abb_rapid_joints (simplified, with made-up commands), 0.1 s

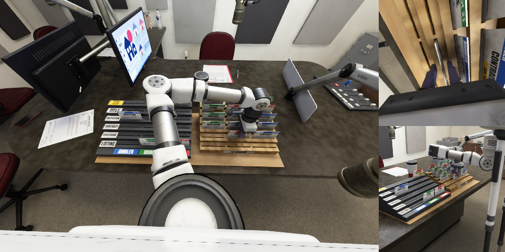R joints -24 97 95 115 86 81 -1, 614 -245 102, 0 -1 -100, 100 1 0, 26. Torso joints 609. Base. Head 2 52. Camera 245 2 633, 61 2 -79, 3 -100 0
MoveAbsJ [-24.3,97.3,95.4,115.3,85.9,81.4,-0.7], v10, fine, tool0;
g_MoveTo 26.2;
Set_torso [609.1];
Set_base [0.0,0.0,0.0];
Set_head [1.7,52.4];

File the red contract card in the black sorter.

MoveAbsJ [-24.3,97.3,95.4,115.3,85.9,81.3,-0.7], v10, fine, tool0;
g_MoveTo 0.2;
Set_base [-0.1,0.1,0.0];
